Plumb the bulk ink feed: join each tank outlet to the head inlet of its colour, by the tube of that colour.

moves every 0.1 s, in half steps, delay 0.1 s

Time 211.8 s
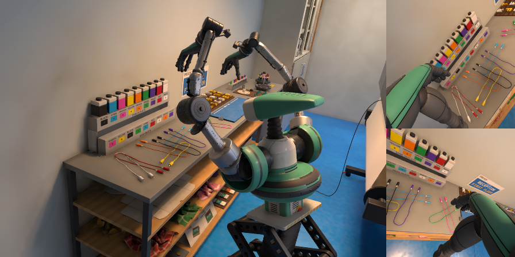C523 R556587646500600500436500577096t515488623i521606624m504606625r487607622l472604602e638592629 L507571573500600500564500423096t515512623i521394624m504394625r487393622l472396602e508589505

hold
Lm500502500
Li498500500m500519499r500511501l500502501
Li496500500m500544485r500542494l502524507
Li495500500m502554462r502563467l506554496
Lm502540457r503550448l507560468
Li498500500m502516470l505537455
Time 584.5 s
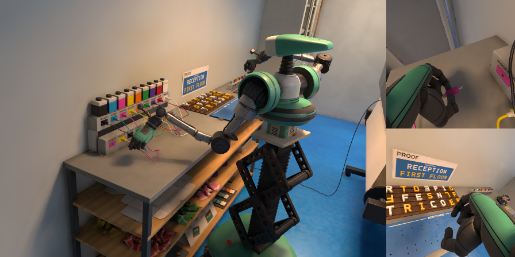C523 R603608772475596510469483593013t517527606i517566608m507544574r490540566l479539560e705572721 L441677590467593515539499592000t519463606i518441608m506455563r490457556l478458551e547659595

L456508516
L474502511
L488500505
hold
hold
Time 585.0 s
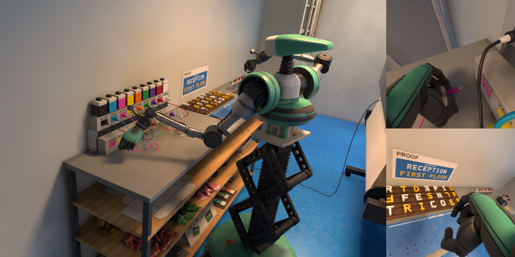C523 R603608772475596510469483593013t517527606i517566608m507544574r490540566l479539560e705572721 L430679593467593514538500592000t519463606i518441608m506455563r490457556l478458551e539654597

hold
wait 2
L491500504497506496500
L484504510496512491500
L475504514495516488500
L471504517496514491500
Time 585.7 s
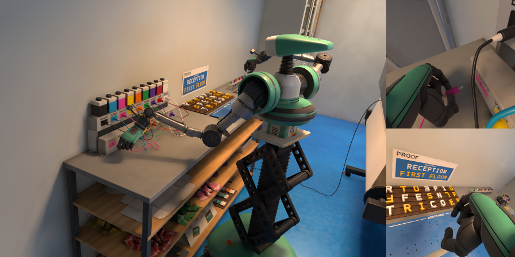C523 R603608772475596510469483593013t517527606i517566608m507544574r490540566l479539560e705572721 L428680594470594514542500591000t519463606i518441608m506455563r490457556l478458551e537652597

L474502516496510494500
L480500512
L484498510
L487498507
L491498504
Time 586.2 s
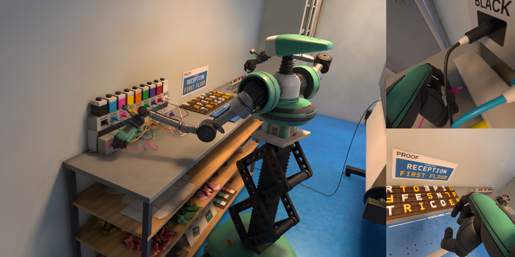C523 R603608772475596510469483593013t517527606i517566608m507544574r490540566l479539560e705572721 L422680598476596514549500587000t519463606i518441608m506455563r490457556l478458551e531647599

L494500504
L494500504501498503500
L493498505
L490498511504494506500
L489498512505490512500
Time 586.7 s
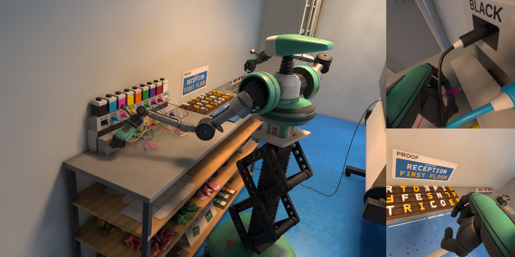C523 R603608772475596510469483593013t517527606i517566608m507544574r490540566l479539560e705572721 L421680599475596514548500588000t518463605i518441608m506455563r490457556l478458551e529645599

L490500511506492510500
hold
hold
L492498507
hold
L486500511498498499500
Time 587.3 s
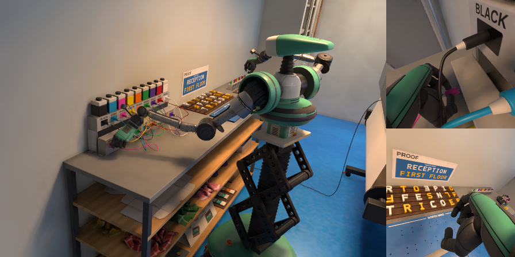C523 R603608772475596510469483593013t517527606i517566608m507544574r490540566l479539560e705572721 L420680600469594515543499590000t517463605i518441608m506455563r490457556l478458551e530646600

L482500513497494496500
L479500514497490496500
L477500515499490497500
L479500514
hold
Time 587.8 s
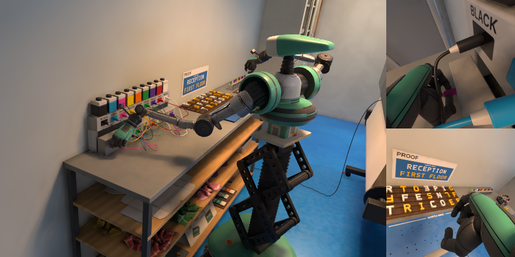C523 R604608772475596510469482593013t517527606i517566608m507544574r490540566l479539560e705572721 L418680601470595512537500593000t514462605i518441608m506455563r490457556l478458551e526641603

hold
L490502506500506500500
L496500503500510500500
L501500498500512500500
L505500496500512500500
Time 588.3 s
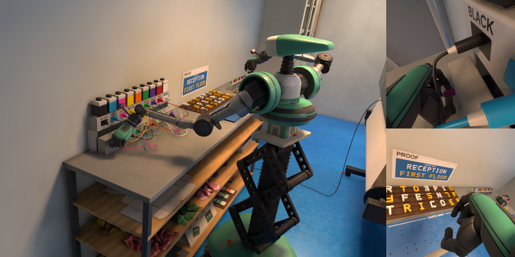C523 R603608772475596510469483593013t517527606i517566608m507544574r490540566l479539560e705572721 L418680601470595513539500592000t514462605i518441608m506455563r490457556l478458551e527642602

L504500497500508500500
hold
hold
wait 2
Lt505476483i506524482m500500501l500501500
L500498500t503488492i503513491m500501505r500500503l501502502
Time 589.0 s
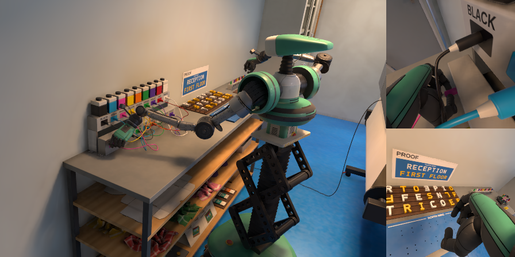C523 R603608772475596510469483593013t517527606i517566608m507544574r490540566l479539560e705572721 L419680600471595514544500590000t517463605i519441608m506455563r490457556l478458551e528644601

Lt501503500i500498499m500502508r500501504l501502506
L498500499t501510502i499492500m500500506r500502508l501502507
Lt501511503i499491500m500500503
Lt500509502m500500502r500501504
Lt500502499i500498500m500500504r500500502l500500501
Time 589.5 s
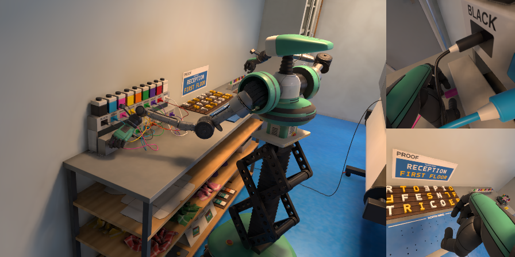C523 R603608772475596510469483593013t517527606i517566608m507544574r490540566l479539560e705572721 L418680600471595514544500590013t518473608i517434607m506456571r490459564l478461558e528644601

hold
L502498501t500501499i500498500r500500501
L509492496
L522484489
L540468475
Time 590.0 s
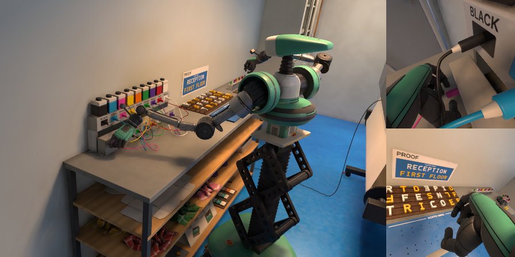C523 R603608772475596510469483593013t517527606i517566608m507544574r490540566l479539560e705572721 L420679599471595514544500590017t517475606i517431607m506456574r490460566l478461559e529645601

L557456464
L564446454
L563440447
L559436442
L553436440e517512466
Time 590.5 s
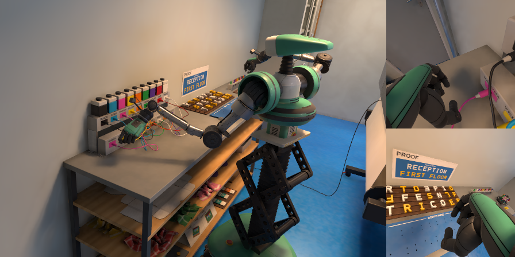C523 R603608772475596510469483593013t517527606i517566608m507544574r490540566l479539560e705572721 L434666588470594515544500590017t517476606i517431607m506456574r490460566l478461559e538653595

L552434437
L551434436
L551436436
L547438439
L538446448
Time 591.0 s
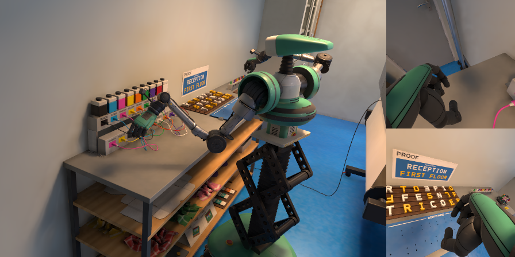C523 R603608772475596510469483593013t517527606i517566608m507544574r490540566l479539560e705571721 L448650572471594515545500590017t517476606i517430607m506456574r490460566l478461559e542656588

L531456457
L522472471
L514482482
hold
L501498498
